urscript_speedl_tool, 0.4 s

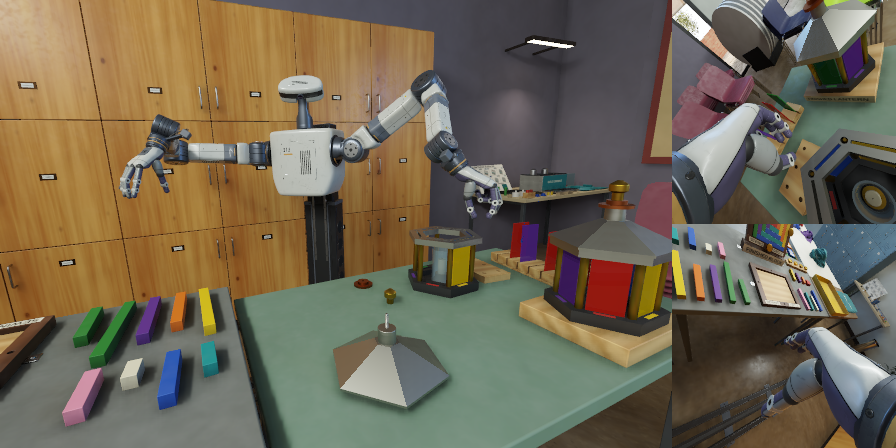R -575 85 972, 0 100 0, -35 0 -94, 96, tips 15 -12 123, 21 106 124, 4 106 125, -13 107 122, -28 104 102. L 404 172 877, 6 100 -3, -93 6 37, 22, tips 15 -28 125, 24 -66 126, 6 -66 125, -10 -40 66, -22 -39 59. Base. Camera 368, -1 21 98, 100 4 0

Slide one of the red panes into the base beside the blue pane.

speedl(in_tool([0.000, 0.000, 0.000, 0.00, 0.00, 0.00]), a=5) # right
rq_move(0) # right
set_thumb([0.000, 0.000, 0.000]) # right
set_index([0.000, 0.000, 0.000]) # right
set_middle([0.000, 0.000, 0.000]) # right
set_ring([0.000, 0.000, 0.000]) # right
set_little([0.000, 0.000, 0.000]) # right
speedl(in_tool([-0.120, -0.090, 0.012, -0.05, 0.03, 0.72]), a=5) # left
rq_move(196) # left
set_thumb([0.000, 0.000, 0.000]) # left
set_index([0.000, 0.000, 0.000]) # left
set_middle([0.000, 0.000, 0.000]) # left
set_ring([0.000, 0.000, 0.000]) # left
set_little([0.000, 0.000, 0.000]) # left
set_base([0.000, 0.000, 0.000])
